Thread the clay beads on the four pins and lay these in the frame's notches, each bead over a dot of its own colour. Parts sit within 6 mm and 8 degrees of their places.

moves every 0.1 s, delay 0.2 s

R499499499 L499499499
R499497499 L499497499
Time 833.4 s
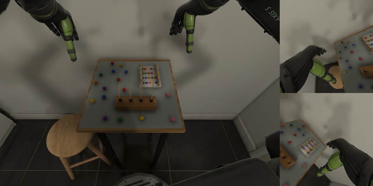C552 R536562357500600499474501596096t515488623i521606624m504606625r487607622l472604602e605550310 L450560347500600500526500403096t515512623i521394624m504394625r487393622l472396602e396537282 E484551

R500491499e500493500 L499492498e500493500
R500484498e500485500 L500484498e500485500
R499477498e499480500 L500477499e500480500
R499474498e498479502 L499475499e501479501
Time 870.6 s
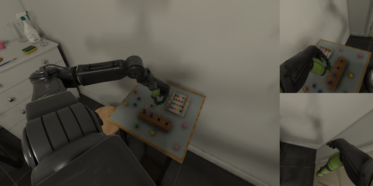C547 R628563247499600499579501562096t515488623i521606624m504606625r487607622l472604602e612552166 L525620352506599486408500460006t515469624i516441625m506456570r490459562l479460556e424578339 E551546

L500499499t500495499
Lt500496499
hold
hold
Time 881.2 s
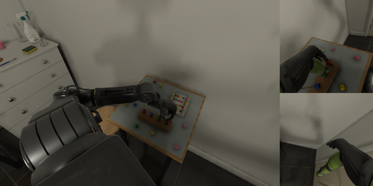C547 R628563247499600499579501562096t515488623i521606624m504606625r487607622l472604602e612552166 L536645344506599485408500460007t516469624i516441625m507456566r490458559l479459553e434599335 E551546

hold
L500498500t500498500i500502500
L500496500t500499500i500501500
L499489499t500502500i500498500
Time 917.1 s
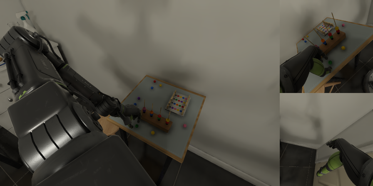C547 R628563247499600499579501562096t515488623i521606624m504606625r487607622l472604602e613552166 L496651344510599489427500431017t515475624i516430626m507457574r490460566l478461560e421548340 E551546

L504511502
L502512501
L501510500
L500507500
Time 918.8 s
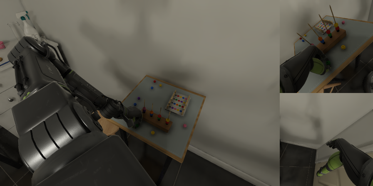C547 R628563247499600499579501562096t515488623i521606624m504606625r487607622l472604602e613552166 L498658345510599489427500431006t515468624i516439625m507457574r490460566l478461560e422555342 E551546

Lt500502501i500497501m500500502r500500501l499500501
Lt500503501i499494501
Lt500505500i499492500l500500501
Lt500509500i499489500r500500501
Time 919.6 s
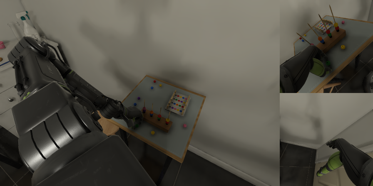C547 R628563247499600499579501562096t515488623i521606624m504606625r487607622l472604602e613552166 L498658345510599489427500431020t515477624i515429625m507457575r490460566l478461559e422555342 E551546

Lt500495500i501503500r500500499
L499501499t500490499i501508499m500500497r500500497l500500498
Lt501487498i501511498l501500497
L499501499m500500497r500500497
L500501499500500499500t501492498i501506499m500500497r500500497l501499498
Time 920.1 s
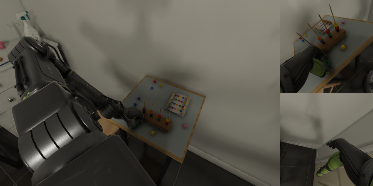C547 R628563247499600499579501562096t515488623i521606624m504606625r487607622l472604602e613552166 L498658345510599489427500431015t515474624i516433624m507457572r490460564l479461558e423555342 E551546

L500500500t499509502i499494502m499500502r500500502l500500502
Lt499511502i499492502m499500502r500500502l500500502
Lt499512502i498492502
Lt499500501i499501501m500500503r500500502l500500502
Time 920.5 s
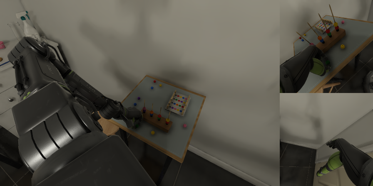C547 R628563247499600499579501562096t515488623i521606624m504606625r487607622l472604602e613552166 L498658345511599489427500431008t516469623i516436624m506457571r490460563l479460557e422555342 E551546

L500501500t500497501
Lt500495500i500504500
Lt500493500i500506500
Lt500496499i500503499
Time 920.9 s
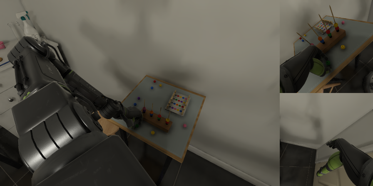C547 R628563247499600499579501562096t515488623i521606624m504606625r487607622l472604602e613552166 L498658345511599489427500431014t515474625i515434626m506457574r490460566l479461560e422555342 E551546

Lt501491498i501506498m500499498r500499499l500500499
Lt501486496i502510497m500500497r500500497l500500497
Lt501486497i502510498m500500497r500500497l501500497
Lm500500497r500500497
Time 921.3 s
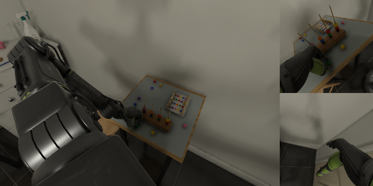C546 R628563247499600499579501562096t515488623i521606624m504606625r487607622l472604602e613552166 L498658345511599488427500431008t515471624i516439625m506457574r490460566l479461560e423555342 E551546

L500493500i501508497m500500497r500500497l501499498
L501483500t501489497m500500497r500500497l501500498
L502469501500502500500t500494498i500506498m500500497r500500497l500500498
L502457501500505500500t500497499i500503499m500500497r500500497l500500498
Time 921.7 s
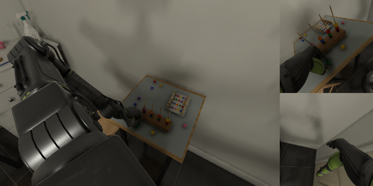C547 R628563247499600499579501562096t515488623i521606624m504606625r487607622l472604602e613552166 L498656345511599489427500431004t515467624i516440625m506456570r490460562l479460556e422552341 E551546

L504450503500509500500m500500497r500499498
L507449505500512500500l500499499
L512451508500513500500m500499500r499498500
L518454512500513499500
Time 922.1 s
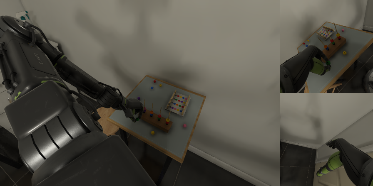C547 R628563247499600499579501562096t515488623i521606624m504606625r487607622l472604602e613552166 L499638346509599488421500439006t515468624i516440625m506456566r490460559l479460553e422533337 E551546

L526465517500512499500m500500501
L531477521500511500500
L529490519499508500500
L522500514500504499500
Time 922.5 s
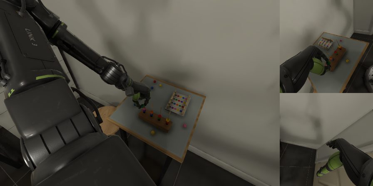C547 R628563247500600499579501562096t515488623i521606624m504606625r487607622l472604602e613552166 L508621353507599486411500455006t515468624i516439625m506456566r490458559l478459553e438514338 E551546

L512503508
L502501503500500499500
L499499500
hold
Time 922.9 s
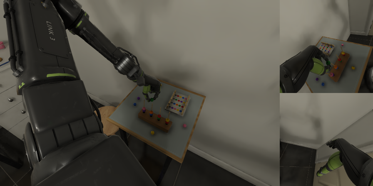C547 R628563247499600499579501562096t515488623i521606624m504606625r487607622l472604602e612552165 L516620357506599486408499460006t515468624i516439625m506456566r490458559l478459553e444515341 E551546

hold
L500500497
L501502494
L501503495
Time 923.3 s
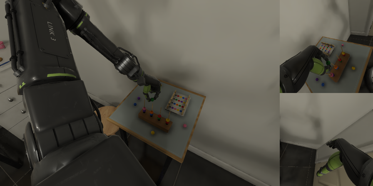C547 R628563247499600499579501562096t515488623i521606624m504606625r487607622l472604602e612552166 L516620358506599485408500460006t515468624i516439625m506456566r490458559l478459553e445515341 E551546

L500503497
L499503499
L499503499
L499504499
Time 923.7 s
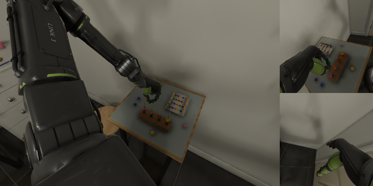C547 R628563247499600499579501562096t515488623i521606624m504606625r487607622l472604602e612552166 L517622356506599485408500460006t515468624i516439625m506456566r490458559l478459553e444517342 E551546

L500506499
L500511499
L499516499
L499521499
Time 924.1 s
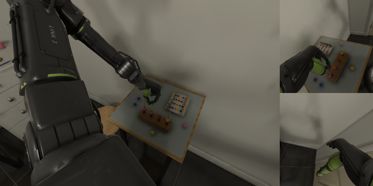C547 R628563247499600499579501562096t515488623i521606624m504606625r487607622l472604602e612552166 L517625356506599485408500460006t515468624i516439625m506456566r490458559l478459553e444521344 E551546

L500524499
L500523499
L499517500
L499509499
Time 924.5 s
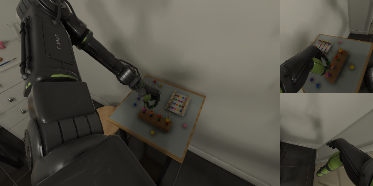C547 R628563247499600499579501562096t515488623i521606624m504606625r487607622l472604602e612552166 L517635356506599485408500460006t515468624i516439625m506456566r490458559l478459553e442532348 E551546

hold
hold
hold
L500499499
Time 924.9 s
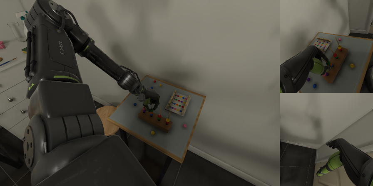C547 R628563247499600499579501562096t515488623i521606624m504606625r487607622l472604602e612552166 L517638356506599485408500460006t515468624i516439625m506456566r490458559l478459553e441535349 E551546

Lt501498500i500503500
L500498499t500499500i500501500
L500494499t500502500i500498500
L499486499t500504500i500496500
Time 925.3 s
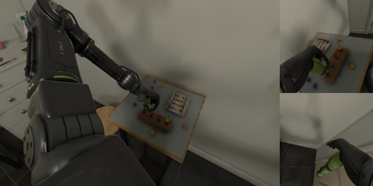C547 R628563247499600499579501562096t515488623i521606624m504606625r487607622l472604602e612552166 L517638356506599485408500460006t515468624i515439625m506456566r490458559l478459553e441534349 E551546

L499477499t500509500i500492500m500500501r500500501l500500501
L499467500t500511500i500489500m500501503r500500502l501502503
L498464501500499500500m500500505
L495472504500495500500i499495500m500500506r500500502l501501503
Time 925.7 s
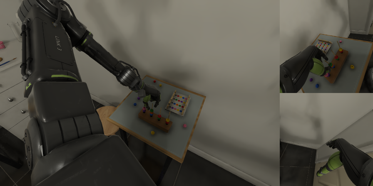C547 R628563247499600499579501562096t515488623i521606624m504606625r487607622l472604602e613552165 L517631356506599485408500460015t515475624i516433625m506456567r490458559l478459554e442529347 E551546

L491482507500491500500i499498500r500500502l500501502
L488489511500486500500r500500502l500500502
L486494514500484500500i500499500m500500501r500500502l500500502
L485498515500483500500r500500502e492499496
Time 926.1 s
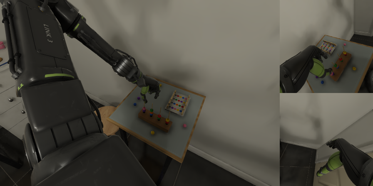C547 R628563247499600499579501562096t515488623i521606624m504606625r487607622l472604602e612552166 L513620360509599487415500448025t515481624i515426625m506457573r490459563l478461557e440517340 E551546

L485501514500483501500l500500502e493501498
L487504513500482501500r500501501e492507500
L488506511500482500500r500501501e490511501
L488507511501483500500l501500500
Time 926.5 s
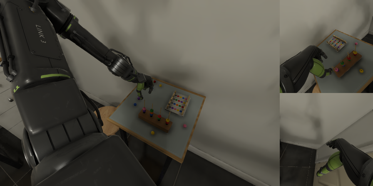C547 R628563247499600499579501562096t515488623i521606624m504606625r487607622l472604602e612552166 L508621367511599489431500427026t515481624i515425625m506457574r490459565l478461560e436518339 E551546

L489508510501483500500r500501501
L489510509500483500500
L490510509500483501500
L491511508501482501500
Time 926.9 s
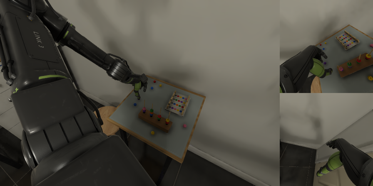C547 R628563247499600499579501562096t515488623i521606624m504606625r487607622l472604602e613552165 L503626372514599492453500412026t515481624i515425625m506457574r490460566l479461560e432525340 E551546

L492512507501482500500
L492512507500483500500
L492513507500483500500
L493515506501483500500e497528506
